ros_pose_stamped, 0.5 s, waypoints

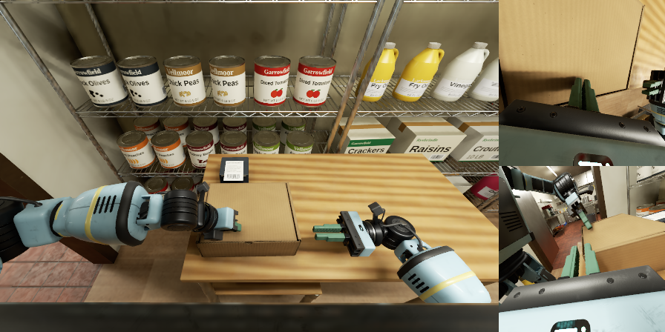R 355 -189 943, 0 100 0, 100 0 -7, 12. L 380 40 926, 26 -50 -83, -16 -87 47, 4. Base. Head 0 44. Camera 103 0 1440, 72 0 -69, 0 -100 0
right_pose: {position: {x: 0.3548, y: -0.1893, z: 0.9435}, orientation: {x: -0.516, y: -0.482, z: -0.483, w: 0.518}}
right_gripper: {position: 0.0121}
left_pose: {position: {x: 0.3796, y: 0.0397, z: 0.9258}, orientation: {x: 0.955, y: -0.043, z: 0.149, w: 0.254}}
left_gripper: {position: 0.0036}
base: {forward: 0.0000, left: 0.0000, turn_left: 0.000}
head: {pan: 0.001, tilt: 0.768}

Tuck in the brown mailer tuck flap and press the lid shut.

right_pose: {position: {x: 0.3549, y: -0.1898, z: 0.9439}, orientation: {x: -0.516, y: -0.482, z: -0.483, w: 0.518}}
left_pose: {position: {x: 0.3788, y: 0.0397, z: 0.9226}, orientation: {x: 0.955, y: -0.042, z: 0.149, w: 0.254}}
left_gripper: {position: 0.0069}
base: {forward: -0.0001, left: 0.0001, turn_left: 0.000}
head: {pan: 0.001, tilt: 0.767}
